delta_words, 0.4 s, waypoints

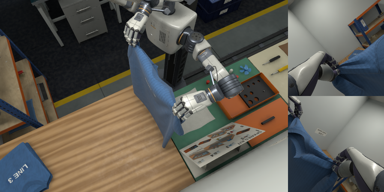R -77 805 658, -25 87 -43, -43 -50 -75, 0, tips 18 45 122, 21 60 126, 4 58 125, -13 52 121, -28 54 109. L 107 804 306, -47 87 -17, 82 50 29, 0, tips 18 -44 123, 22 -61 127, 3 -57 126, -12 -51 122, -28 -53 109. Base. Camera 2201, -4 91 42, 100 4 0

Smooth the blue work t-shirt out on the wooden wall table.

R right 2 up 16 away 1 tipaway 0t501522488i499479491m501491496r500500500l500500500 L right 2 up 16 away 2 tipaway 0 close 1t502475487i498522491m501508495r500500500l500500500 B500500500
